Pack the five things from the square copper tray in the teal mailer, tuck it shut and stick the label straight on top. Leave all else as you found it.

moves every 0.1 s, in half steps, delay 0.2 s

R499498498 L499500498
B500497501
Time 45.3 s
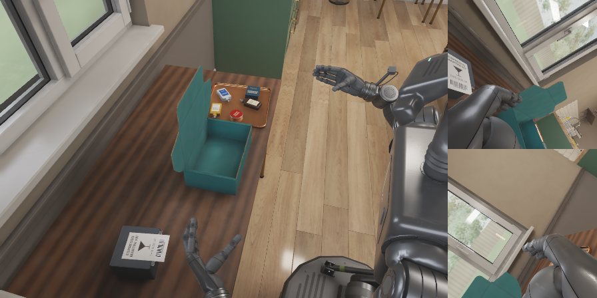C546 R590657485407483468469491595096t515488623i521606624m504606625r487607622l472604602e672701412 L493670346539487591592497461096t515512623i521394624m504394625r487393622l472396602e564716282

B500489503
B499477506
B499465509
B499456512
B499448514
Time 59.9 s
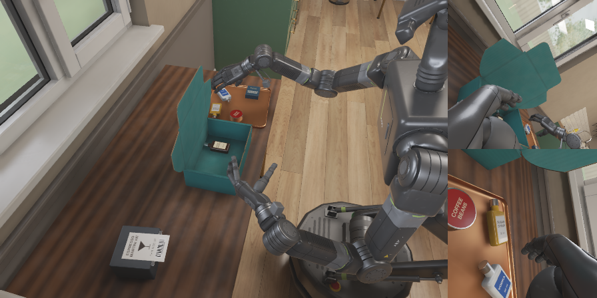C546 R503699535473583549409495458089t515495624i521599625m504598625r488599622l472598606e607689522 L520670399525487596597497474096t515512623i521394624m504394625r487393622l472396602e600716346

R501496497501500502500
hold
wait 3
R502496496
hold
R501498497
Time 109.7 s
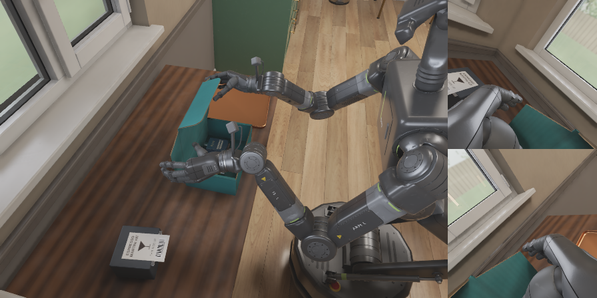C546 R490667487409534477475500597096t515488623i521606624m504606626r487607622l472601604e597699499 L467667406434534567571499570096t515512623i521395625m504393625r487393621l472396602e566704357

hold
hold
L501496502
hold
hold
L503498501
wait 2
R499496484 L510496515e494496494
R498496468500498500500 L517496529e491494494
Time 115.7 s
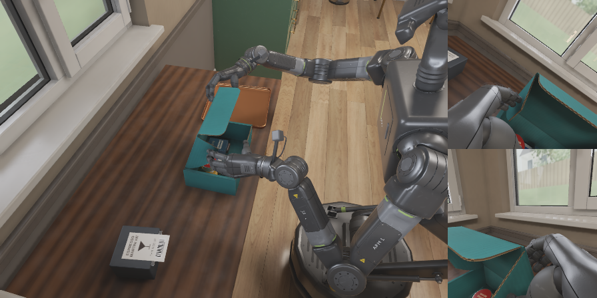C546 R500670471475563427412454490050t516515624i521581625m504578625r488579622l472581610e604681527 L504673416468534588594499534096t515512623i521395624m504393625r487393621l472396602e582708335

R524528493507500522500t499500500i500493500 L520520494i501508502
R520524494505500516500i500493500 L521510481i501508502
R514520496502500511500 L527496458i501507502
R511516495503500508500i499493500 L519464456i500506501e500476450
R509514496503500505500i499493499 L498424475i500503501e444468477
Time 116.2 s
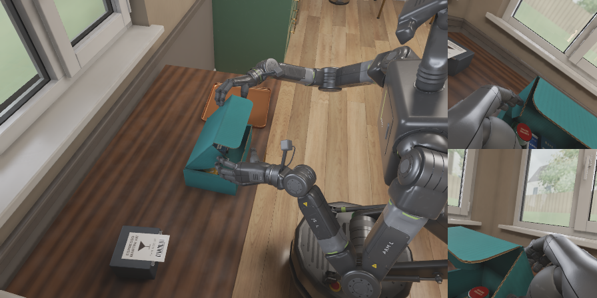C546 R506675470462561430423437487050t515514624i521580626m504578625r488579622l472581610e613689526 L509677412468534588594499534096t515512623i521403626m504393625r487393621l472396602e591709329

R508512497503500505500t500502500 L484398508i500493498e399470521
R506512498501500504500i500494499 L485394536500496500500i500488497e384472560
R506512498501500504500t501503500 L500414562500494500500i500489497e395478591
R509514499502500506500t502503500 L517436587501490502500e417488614
R509516499502500506500t502504500 L532464603501488502500e446498629
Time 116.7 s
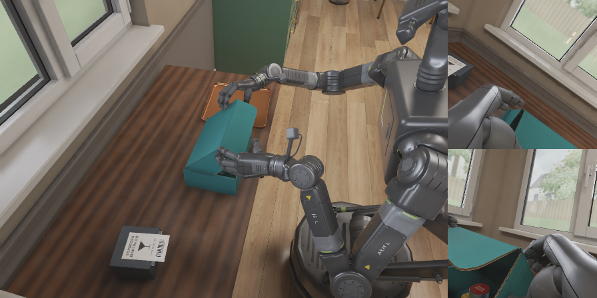C546 R507678469458559431427433487050t514514624i521578625m504578625r488579622l472581610e616691524 L509658412467534588593500536096t515512623i522398625m504393625r487393621l472396602e570702336

R509516499503500508500 L546484609503486501500e471500627
R508516497502500506500 L558500606503484501500e477490599
R507514496503500505500t502503500 L569512598504482502500e474480577
R505512497502500503500 L577524588502480503500e491490578
R503510498i499495500 L583536579501480502500e520508588
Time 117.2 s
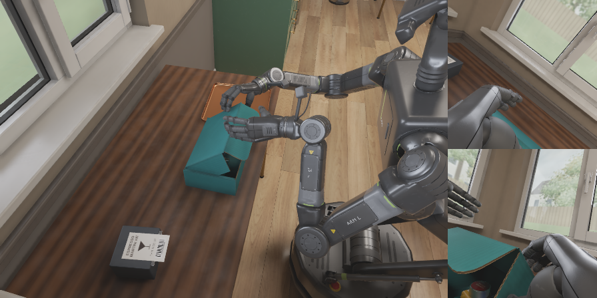C546 R509681469455557432432429485048t514515624i521578625m504578625r488579622l472581610e619695522 L518652437456532584589499546096t515512623i522394624m504393625r487393621l472396602e560699363

R502508499501500502500t503503500 L587538574503480501500e541516591
L590540570504480502500e535506585
L569542557504484502500e510492558
L527544537501490502500e486484519
L498536518e483486497
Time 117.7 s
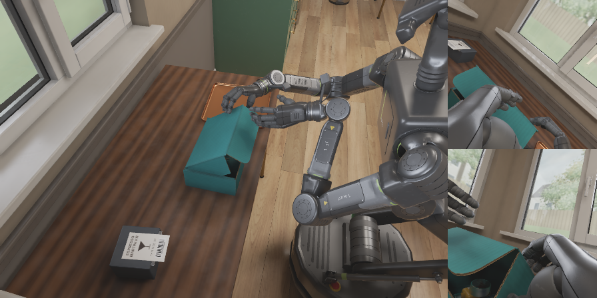C546 R510683469453557433434427485048t515516625i521579626m504578625r488579622l472581610e620696521 L539662457441529575579500562096t515512623i522394624m504393625r487393621l472396602e566700383

L492518506e490494492
Ri500495499
Rt502501500
Rt501501499
hold
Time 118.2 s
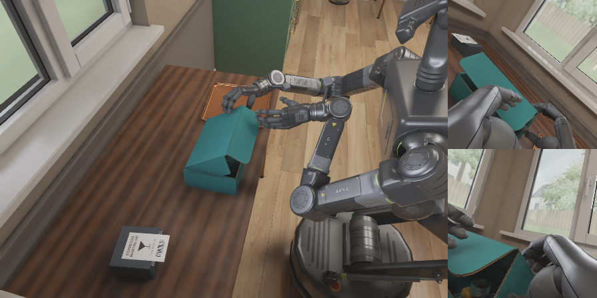C546 R510683469453557433433427485047t516516625i521578625m504578625r488579622l472581610e620696522 L539668461439529574577500564096t515512623i522394624m504393625r487393621l472396602e564699383

hold
L502498496
L501498494
hold
Rt501502501 L501498497
Ri499495500
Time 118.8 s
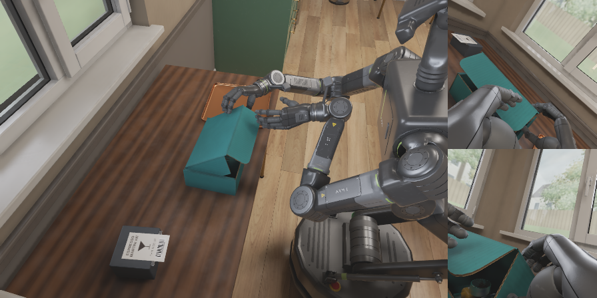C546 R510683469453557433433427485048t515515624i521578625m504578625r488579622l472581610e620696522 L539668460439529574577500564096t515512623i522394624m504393625r487393621l472396602e563699383

hold
R502500499502498499500t501499500i499498500m500503500r500502500l500503500 L498500497t500497501i499507501m500503500r500504500l500502501
R502500503509492496500t501496500i499501500m500504500r500504500l500504500 L486510493t500492501i499512501m500509500r500509500l500506503e511514483
R504500507517486493500 L474522486t500489501i500514500m500512500r500513500l500508504e521524470
R502498511522482493500t501496500i500501500 L473524484501500502500t500488500i500512500m500512500r500513500e517522467
R499494510524480493500t501497500 L478520485505500504500t500488500i500505500m500512500r500506500l500505502
R498492511524480493500t500499500i500498499 L480520492510500508500t500495500i500504500m500502500r500506500l501507503
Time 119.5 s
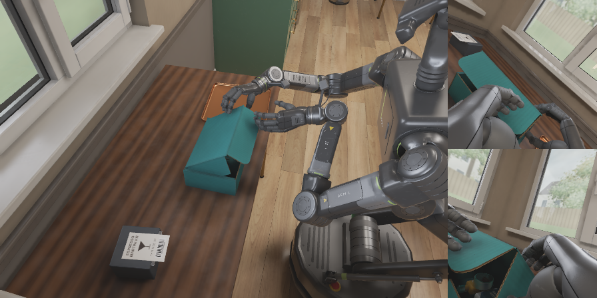C546 R511683470461565435433431472055t516512625i520582626m504582625r487583622l472585610e617692524 L535671459439529574577500564077t515501624i521411625m504406625r487407621l472404606e566702378

R498490511522480493500t499500500 L478524495516500513500t500481500i500511500m500505500l501506502
R500492507518484495500 L480526499518500517500t501470497i500517499m500508499
R499494503512490497500i501497500 L481524500520500516500t501476497i500512499m500509499
R502498499 L481522500519500514500t500513500i500491500m500499500
R503502498501498502500 L483520499516500513500t499523502m500496501
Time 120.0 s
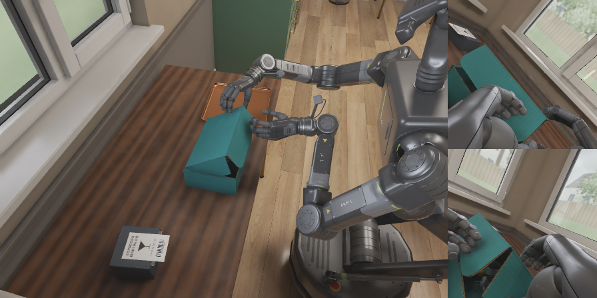C546 R510682473473577442435441452057t515511625i520583625m504582625r487583622l472585610e609685527 L530677458436513576577500564032t516470623i521428624m504418624r488413621l473412609e568705369

R507506496502500506500 L488520500512500511500
R507508496503500508500 L493518500510502508500r499499501e498498487
R507506496i500496501 L497510499
Lr499498501
hold
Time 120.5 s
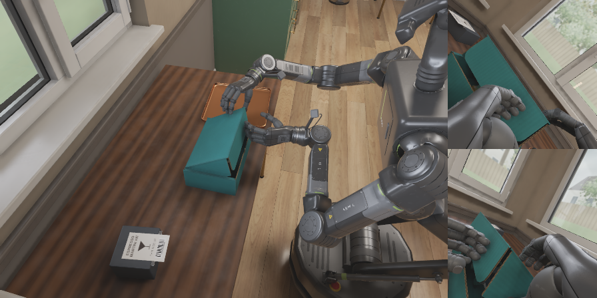C546 R511684473471577443438439450057t515511625i521583625m504582625r487583622l472585610e611686527 L527681458436500577577500564063t515493625i521414625m504414625r488414622l473411609e568705365

Ri500496500 L499498498r500498500
hold
R503504498501500502500 L499500498r500498500
R508510497502500506500 L501504497
R511516495504500509500i501496499 L502506499r500497500
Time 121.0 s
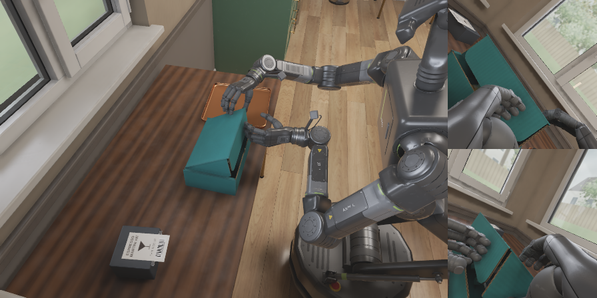C546 R511684473470577443438439451057t515511625i521583626m504582625r487583622l472585610e611686527 L527681458436500577577500564064t515493625i521414625m504414625r487414622l473411609e568705365

R511520495505500511500 L503502498m500499500
R511524495505500511500i501494499 L505498497m500498500
R511526495505500511500 L509496496
R512530492504498514500i500492500 L524492489
R512536492505498516500 L548486478498500501500i501498501m500497501r501499500e512508492
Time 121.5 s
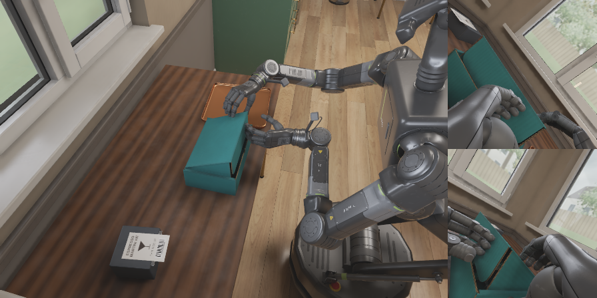C546 R513688472463575445444435449058t515511625i521585625m504583625r487583622l472585610e616690526 L528683458436501577577500564063t515493625i521415625m504415625r487412622l473411609e569706364

R511538495507500517500i500492500 L541480454488498503500m500499501e503502469
R508534497507500517500 L507476423474498505500m500501500r500501500e483488437
R505530497505500516500 L468474401464498507500i500501500e466470408
R502528496503500512500 L451474396458498506500e459458395
R502518499502500511500i500496500 L446476399458498506500r500501500e464448394
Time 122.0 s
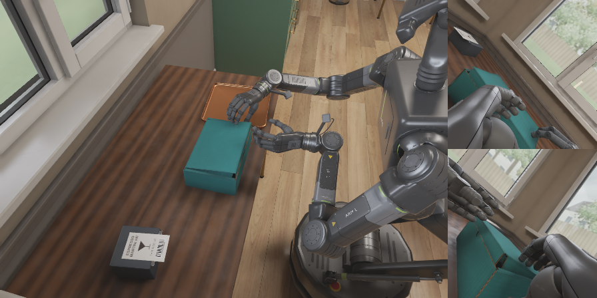C546 R515697472453571448453430446056t515511625i521581625m504582625r487583622l472585610e621696522 L532679444435510576576512564065t515493625i522413626m504414625r488412622l473411609e567704353

R502512499 L446480399459498508500e472440392
R502506499502500503500 L444484400459496508500e479432389
Ri500497500 L442488402459496508500e488426391
R502482503 L443492403460496505500e498422396
R501452509503498501500i500498500 L441496403458496506500e508418396
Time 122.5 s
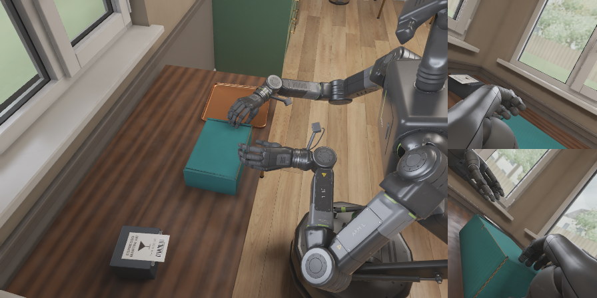C546 R515700472449569449457428445056t515511625i521580625m504582625r487583622l472585610e622698519 L517676419433532567574538556064t515493625i521414626m504414625r488413622l473411609e561689326

R493430512513496501500i500499500 L442496404459498508500e517416405
R483428507526494502500i500503500 L442498404459498508500e525416414
R472442502536492500500i500504500 L440498405458496506500e529420424
R466454499540492502500 L440498405458496506500e532424436
R466468496540492502500 L441500407458496506500
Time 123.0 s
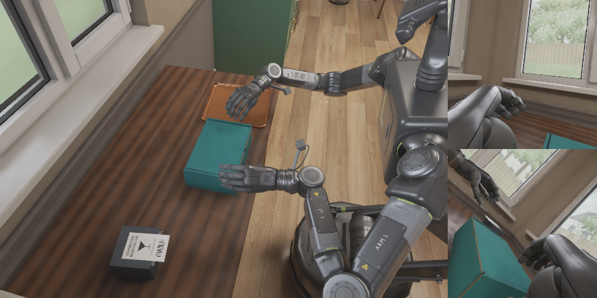C546 R512687473451576458460437433056t515511625i521581625m504582625r487583622l472585610e614689526 L502676394429550550570559540064t515493625i521414626m504414625r488413622l473411609e565668302

R468472495540492502500 L441500407460498505500
R468472495540492502500 L443498410461498506500
R466474496540490502500 L445498409459498508500
R468474495540490502500 L443498410459498508500
R468474495541490504500 L442498409458496506500
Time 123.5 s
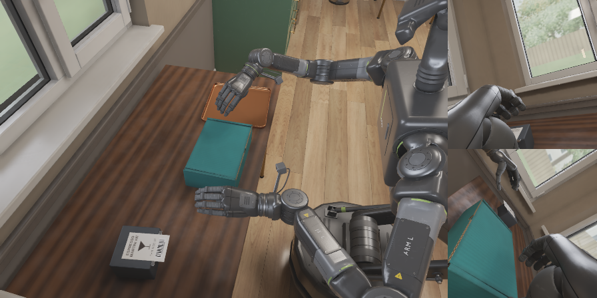C546 R503681473452586483466464413056t515511625i521582625m504582625r487583622l472585610e599676527 L486677370425560529566573518064t515493625i521414626m504414625r488413622l473411609e574653291

R471474495538492504500 L448500417461496506500
R473476496534494504500 L453500425466498506500
R482482498526496502500 L468498447476498504500
L486496476
L499496496
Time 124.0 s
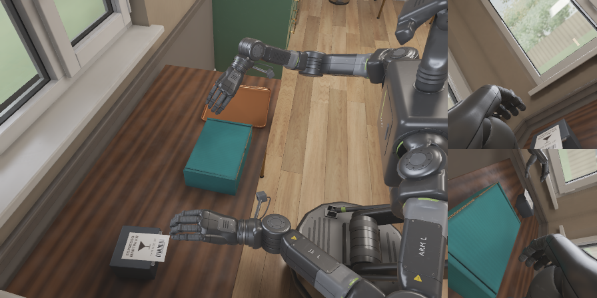C546 R495675473450586507473492404056t515511625i521582625m504582625r487583622l472585610e587665523 L473678350422562508562578495064t515493625i521414626m504414625r488413622l473411609e578648288

R502498503
hold
hold
hold
L502498503
hold
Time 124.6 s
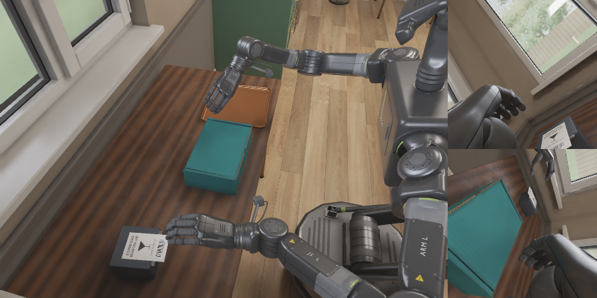C546 R495675473450586508473493404056t515511625i521582625m504582625r487583622l472585610e586665523 L473678349422562507562578495064t515493625i521414626m504414625r488413622l473411609e578648288

L503496505
L502496503
hold
L501498502498500501500
R500498500t500503500i500497500m500497500r500497500l500499500 L500502500t500498500i500501500m500503500r500502500l500503500
R494502492t500508500i500492500m500491500r500492500l500493500 L493524500501500509500t500496500i500503500m500505500r500505500l500506500
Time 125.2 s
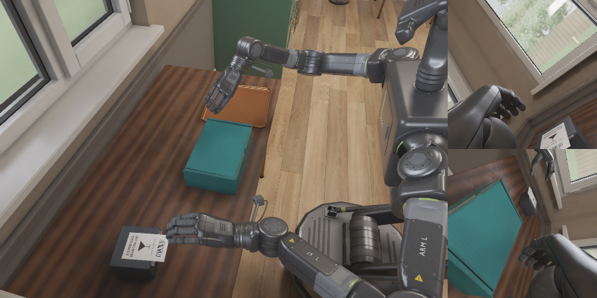C546 R495675473450586508473493404056t515511625i521582625m504582625r487583622l472585610e586665523 L473678349422562507562578495064t515493625i521414626m504414625r488413622l473411609e578648288

R488508482t500501500i500499500m500499500r500494500 L486548500502500518500t500496500m500505500e479532516
R482512476t500506500i500497500m500499500r500494500l500493499 L478574503502500525500t500496500i500503500m500505500r500505500l500505500
R481512474t500501500i500498500m500497500r500498500l500501499 L471578503502502528500t500496500i500504500m500505500r500505500l500505500
R482510476t500504500i500495500m500495500r500496500l500497500 L467572505503502522500t500496500i500504500m500505500r500505500l500505500
R486508478t500504500i500495500m500495500 L463550505501500516500t500496500i500505500m500505500r500505500l500505500
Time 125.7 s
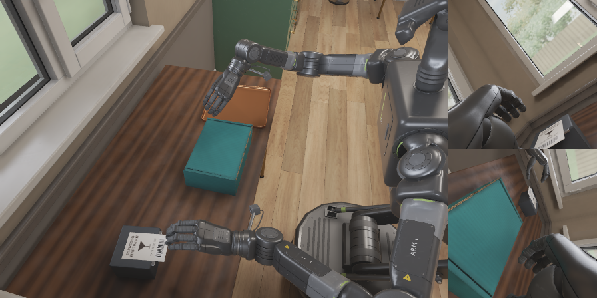C546 R491677470450586508473493404046t515517625i521577625m504578626r488575622l472576609e583665519 L469688349415551508551586496054t515488625i521417626m504420625r488419622l473419609e573658293

R491504487t500501500i500499500m500499500 L461526506t500496500i500506500m500505500r500505500l500505500
Rt500507499i500497500m500498500 L463510505501500504500t500496500i500506500m500505500r500505500l500505500
Rt500502500i500499500 L478500503t500495500i500507500m500505500r500506500l500505500
Rt500505499i500497499m500498499 Lt500495500i500507500m500505500r500506500l500505500
Rt500499500i500499500 Lt500495500i500507500m500505500r500506500l500505500
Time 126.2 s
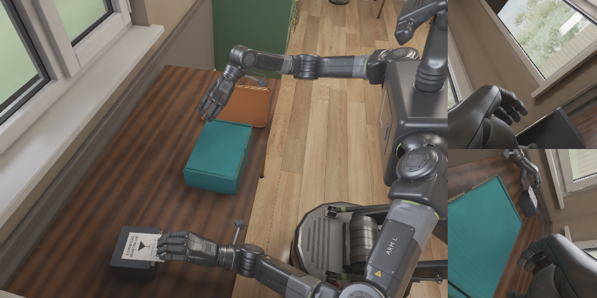C546 R488679466450586508473493404035t515522624i521572625m504572626r488572622l472574609e581666516 L459698350410542509542591496040t515482625i521426626m504428625r488427622l473427609e568667300

Ri500501500 Lt500495500i500507500m500505500r500506500l500505500
Ri500501501m500501501 Lt500495500i500507500m500505500r500506500l500505500
Lt500494500i500507500m500505500r500506500l500505500
Lt500494500i500507500m500505500r500506500l500505500
Lt500494500i500507500m500505500r500506500l500505500
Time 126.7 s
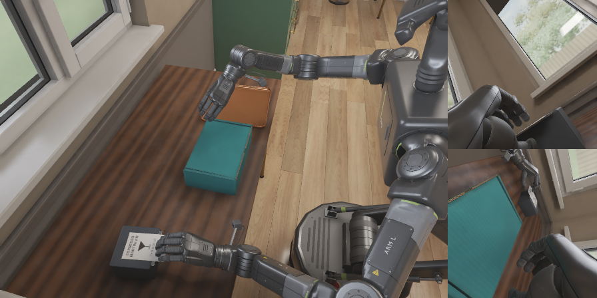C546 R488679466450586508473493404034t515522624i521572626m504571625r488572622l472574609e581666516 L458698350410542509542591497023t515475625i521437626m504436625r488437622l472436609e568667300

Lt500494500i500508500m500505500r500506500l500505500
Lt500494500i500507499m500506500r500506500l500505500
Lt500494500i499503499m500506500r500505500l500505500
Lt499494500m500506500l500504500
Lt499494500m500501500
